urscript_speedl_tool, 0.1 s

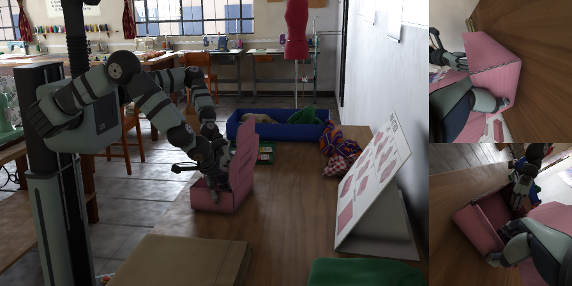R -6 530 1178, 16 98 -10, 36 3 93, 42, tips 13 13 104, 18 69 106, 3 66 105, -10 66 102. L 63 548 1371, 72 68 -13, 22 -5 97, 5, tips 14 -37 104, 17 -54 104, 4 -55 104, -10 -56 102. Base. Camera 577, -1 29 96, 100 4 0

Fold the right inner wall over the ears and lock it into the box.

speedl(in_tool([0.007, -0.001, 0.001, 0.00, 0.00, 0.00]), a=5) # right
rq_move(125) # right
set_thumb([0.000, 0.000, 0.000]) # right
set_index([0.000, 0.000, 0.000]) # right
set_middle([0.000, 0.000, 0.000]) # right
set_ring([0.000, 0.000, 0.000]) # right
speedl(in_tool([0.000, 0.000, 0.000, 0.00, 0.00, 0.00]), a=5) # left
rq_move(255) # left
set_thumb([0.000, 0.000, 0.000]) # left
set_index([0.000, 0.000, 0.000]) # left
set_middle([0.000, 0.000, 0.000]) # left
set_ring([0.000, 0.000, 0.000]) # left
set_base([0.000, 0.000, 0.00])
